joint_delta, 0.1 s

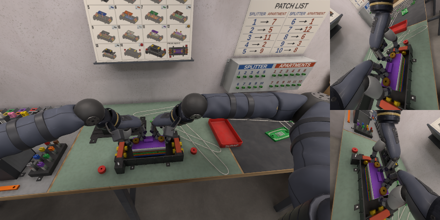R joints 89 59 -90 129 66 -61 42, 459 -140 98, 0 0 -100, 82 57 0, 28, tips 15 26 124, 24 68 125, 6 68 125, -10 40 61, -22 40 56. L joints 89 28 -89 106 80 -55 16, 485 -40 97, 0 0 -100, -42 91 0, 29, tips 15 -25 124, 24 -68 125, 6 -69 125, -10 -40 66, -22 -40 59. Torso joints 645. Base. Head -20 39. Camera 130 -30 518, 73 -27 -62, -35 -94 0

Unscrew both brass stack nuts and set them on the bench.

R492452507535390359771501t500500500i500500500m500500500r500500503l501499502 L473484536416674472170501t500500500i500500500m500500500r500500499l501501501 B500500500
